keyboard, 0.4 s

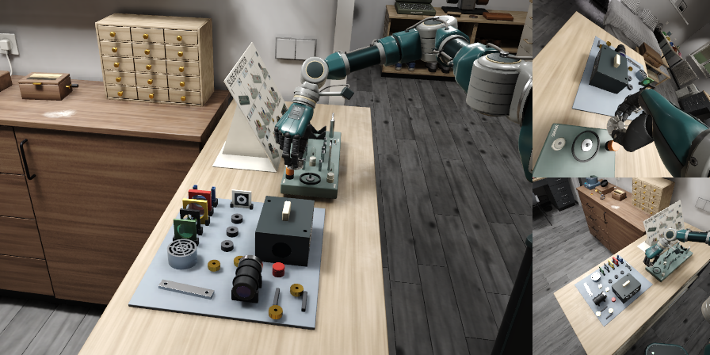R 88 582 1133, -1 100 -1, -49 -2 -87, 23, tips 14 27 124, 24 65 125, 7 64 125, -10 42 56, -22 41 51. Base. Camera 695, 1 49 87, 100 -2 0

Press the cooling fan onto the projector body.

> d33 r5 w21 q15 x15
